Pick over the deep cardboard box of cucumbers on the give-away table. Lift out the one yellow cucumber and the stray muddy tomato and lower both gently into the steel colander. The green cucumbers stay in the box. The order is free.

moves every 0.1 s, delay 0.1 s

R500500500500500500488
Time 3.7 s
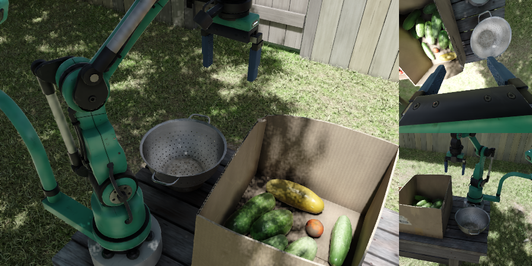C540 R509589394500600500417500555076

R504505500500501500500
R510513499500502500500
R518522498500509501500
R526531498501519501500
R529535498501526502500
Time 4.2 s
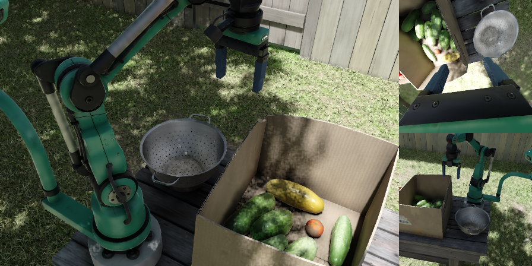C540 R513594393499600500420499560064

R528535498501530502500
R528534497501533503500
R527532498501532503500
R526532498500532503500
R526533498499533503500
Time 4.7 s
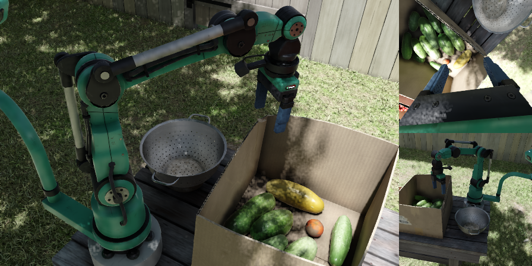C540 R530614392495600504470495595064

R527533498499533503500
R526532498500532503500
R526533498500532504500
R526535498499532504500
R524538499498527504500
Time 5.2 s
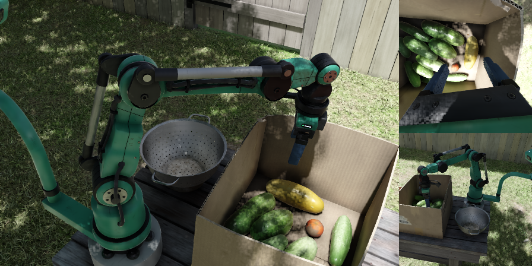C540 R543631391492599507525496597064

R524543499499521503500
R519540500500513501500
R510532501500506500500
R504519500
R501507500
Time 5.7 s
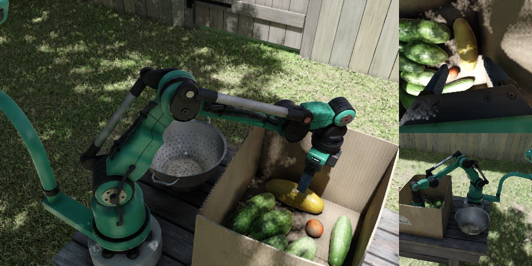C540 R553653390490599509556499583064

hold
hold
R500501500
R499508503500498500500
R497517505499497500500
R496525506
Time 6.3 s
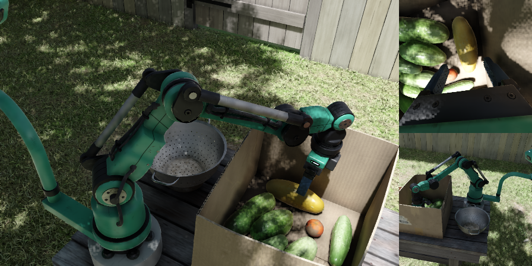C540 R553654390490599508555499583064

R496530505500499500496
R497530504
R497526502500499500496
R498519501
R498513501500500501496
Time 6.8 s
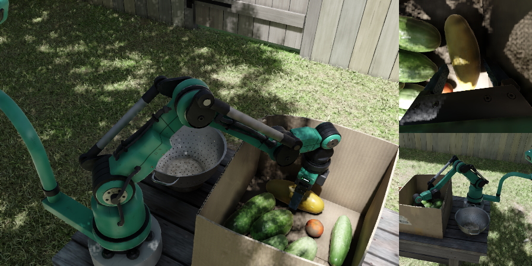C540 R551670393489599507553499585061

R499507501500500501496
R500503500500500500496
R500500500500500500496
R500500500500500500496
R500500500500500500496
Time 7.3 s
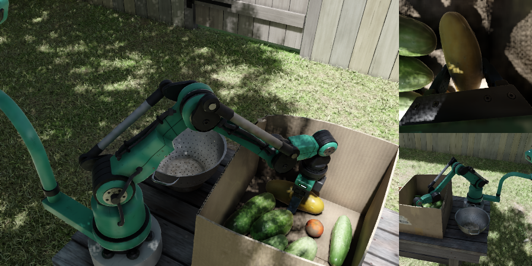C540 R551673393489599507552500585052

R500500500500500500496
hold
R500500500500500500496
R500500500500500500505
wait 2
R501492499
R502482498
R502470497
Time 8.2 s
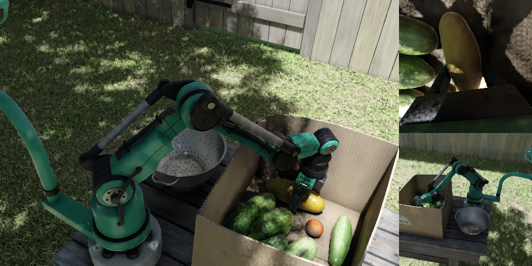C540 R551671393489599507552500585050

R501459496
R500449495
R498443494
R497441495
R495442497
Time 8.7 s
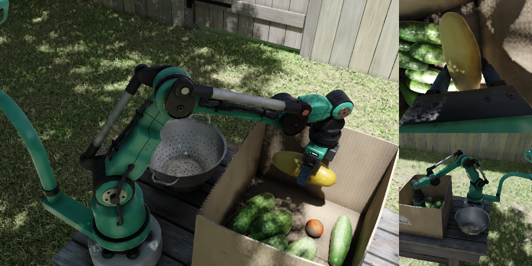C540 R551646391489599507552500585050

R491442500
R485445504500500499500
R475454511
R464465517
R456477522
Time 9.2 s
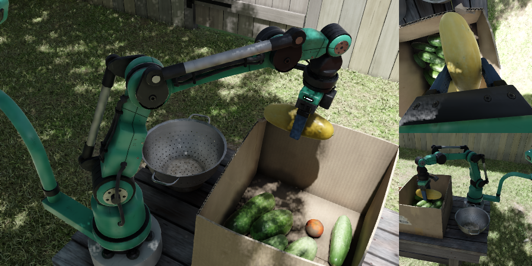C540 R542617394490599507552499585049

R450487525499500500500
R449498526
R447506526
R450518523
R455529519
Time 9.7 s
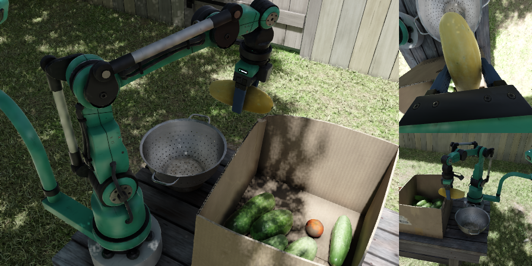C540 R515615407490599506552500585049

R462540514500500500500
R468547511
R472551508
R473553507
R478551506
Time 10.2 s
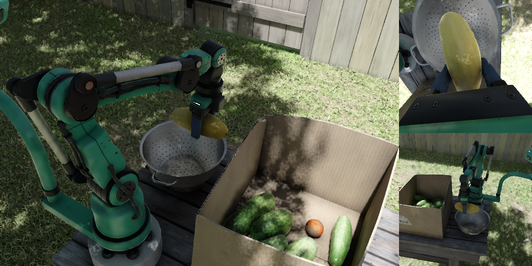C540 R498636414491599506552500585049

R482549505500500500500
R487540503
R491532501
R496524501
R499516501
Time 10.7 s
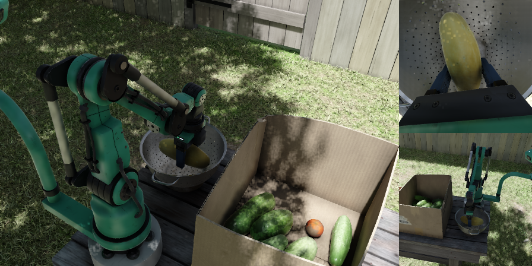C540 R489662416491599506552500585049

R499508500
hold
hold
hold
R501500500
R501503500
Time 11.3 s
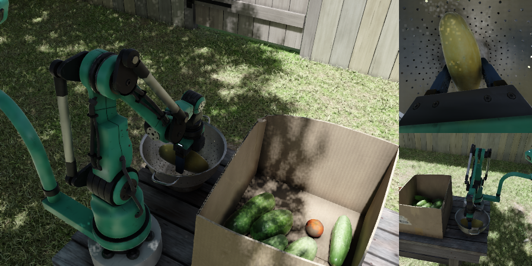C540 R488665416491599506552500585050

R500505500
R500505500
R500504500
R500504500
R500504500
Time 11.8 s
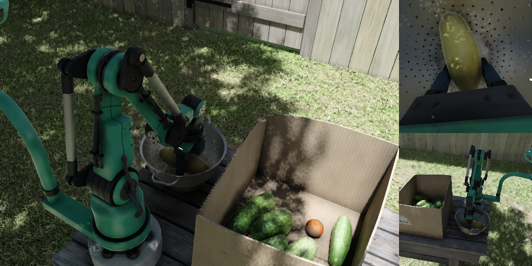C540 R488668416491599506552500585050

R500503500
R500503500
R500499500
hold
hold
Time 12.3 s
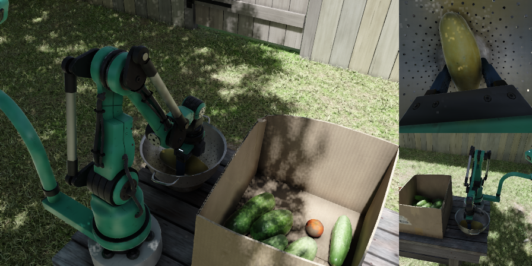C540 R488669416491599506552500585050

hold
hold
hold
R500500500500500500511
hold
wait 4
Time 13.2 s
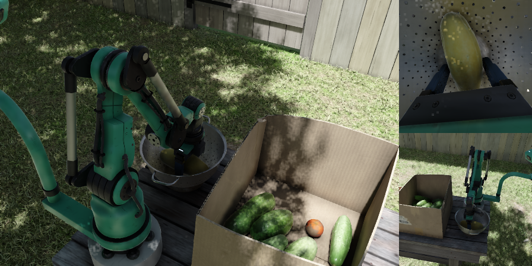C540 R488669416491599506552500585061

R502490499
R504478498500500500496
R509465495
R515453492500499500496
R520447488500496499496
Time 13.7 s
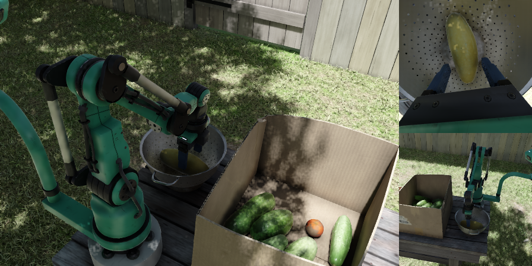C540 R491657414491599506552500585057

R524446486500492498500
R527445485500489498496
R528446484500487498496
R532447482500485497500
R536452481500485497500
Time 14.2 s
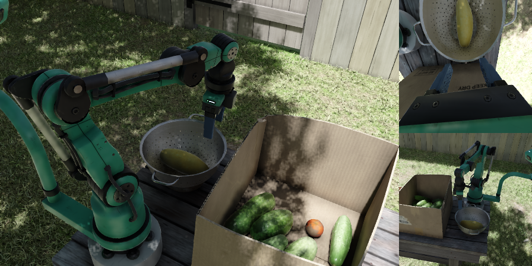C540 R503630407492600505539499592050

R541466477499486498500
R546481473499486498500
R549501471500485497500
R551518470499485497500
R548530470499485497500
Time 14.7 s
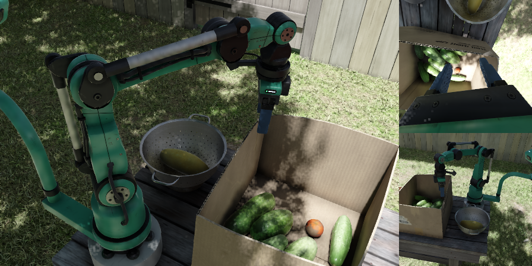C540 R528617392496600503510498600050

R545537471499485498500
R541542472499486498500
R538545474499487498500
R534548477499491498500
R527546482499495499500
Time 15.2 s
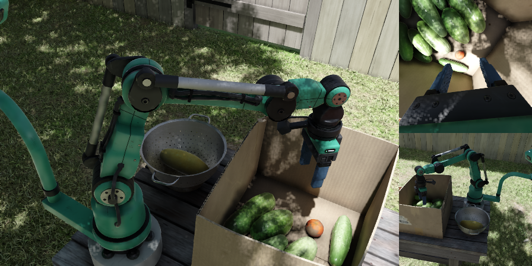C540 R550638377499600501484499599050

R517539488
R507527495500499499500
R502514498
hold
R500501500
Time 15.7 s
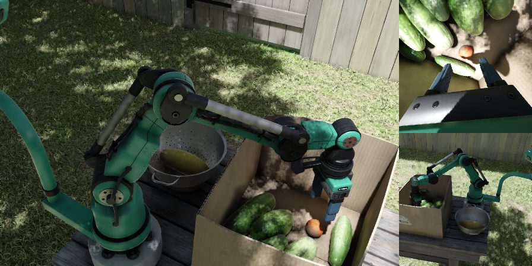C540 R556653373500600500481500598050

hold
R500501501
R500508501
R500517500
R499526500
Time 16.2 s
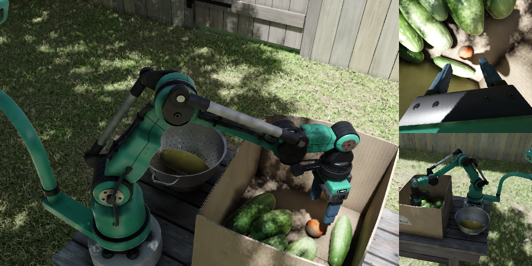C540 R556656373500600500481500598050

R499531500500500500497
R500529500
R500524500
R500519500
R500513500500500500497
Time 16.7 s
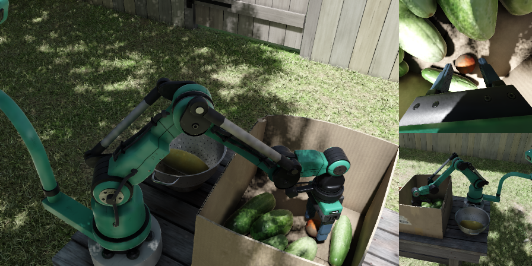C540 R556671373500600500481500598047

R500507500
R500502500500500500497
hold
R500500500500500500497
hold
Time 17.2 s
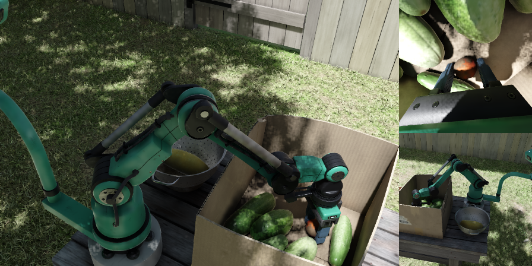C540 R556673373500600500481500598038

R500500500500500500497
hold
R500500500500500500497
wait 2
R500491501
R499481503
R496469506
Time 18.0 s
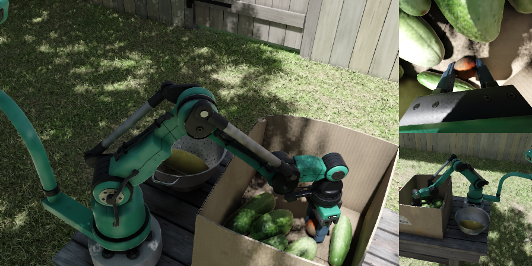C540 R556672373500600500481500598035

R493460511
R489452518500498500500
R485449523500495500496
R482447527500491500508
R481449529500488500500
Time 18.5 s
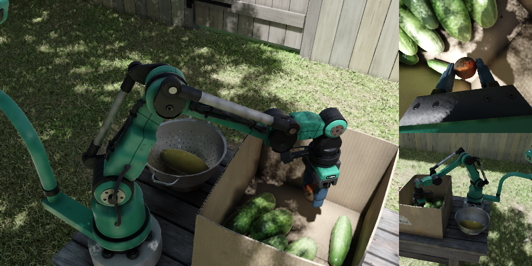C540 R552650380500600500478500598037

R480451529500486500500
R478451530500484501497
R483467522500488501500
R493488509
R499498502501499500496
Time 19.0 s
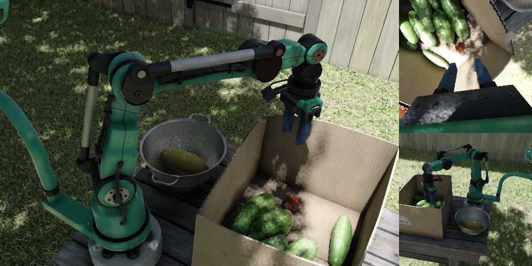C540 R542625395500600500456500590032

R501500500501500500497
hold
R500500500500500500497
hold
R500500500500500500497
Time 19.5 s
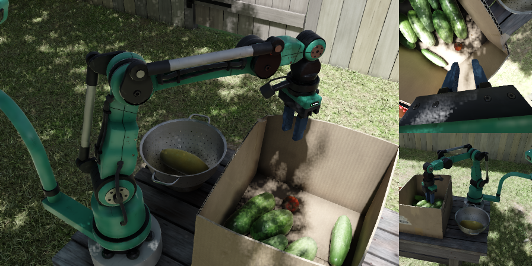C540 R541625395500600500455500589023

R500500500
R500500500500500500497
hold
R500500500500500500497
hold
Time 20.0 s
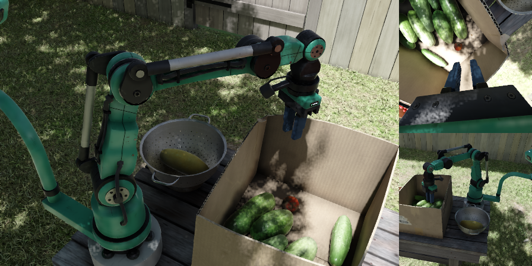C540 R541625395500600500455500589017

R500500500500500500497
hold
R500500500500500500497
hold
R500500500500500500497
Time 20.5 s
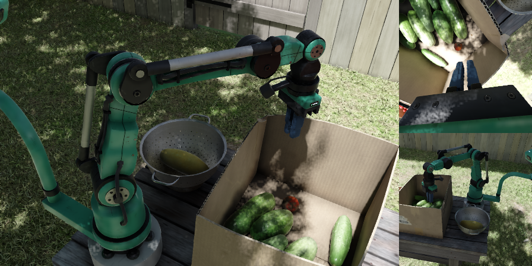C540 R541625395500600500455500589006

hold
R501503499500500500540
R505510496500501501540
R511519492500503504540
R517531489499506509540
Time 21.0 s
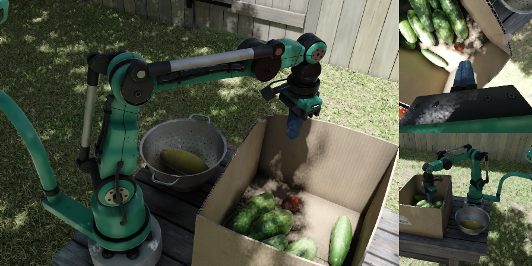C540 R542627395499600500456499590000

R519540488498508512540
R516546490498508512524
R510543494499505509500
R503533497
R500522498500501501500
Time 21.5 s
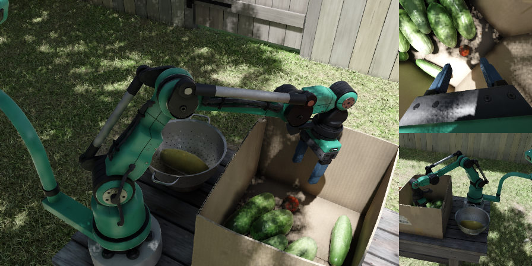C540 R550647389481598500467494594051

R499509499
R500502500
hold
hold
R498509500
R496519500
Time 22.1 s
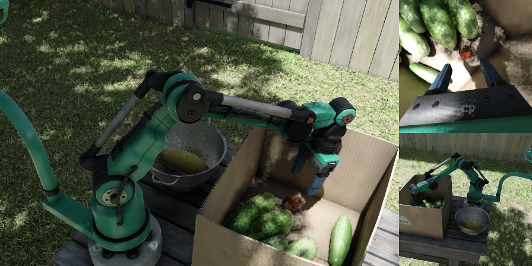C540 R550653389480598500468494594051

R495527500
R494531500499500500497
R494530499499500500496
R495524499
R497519500
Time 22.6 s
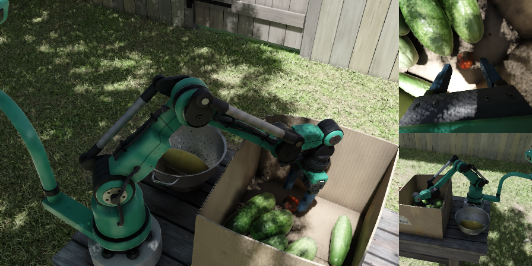C540 R548666389480598499468494594051

R498513500
R498507500500500500497
hold
R500500500500500500497
hold
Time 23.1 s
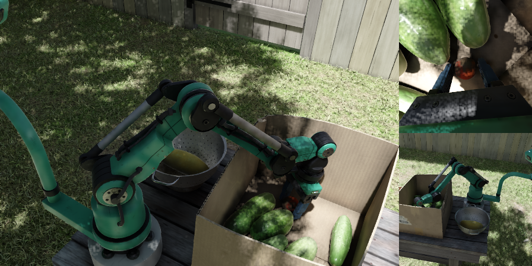C540 R546673389480598499468494594044

R500500500500500500497
hold
R500500500500500500497
hold
R500499500500500500497
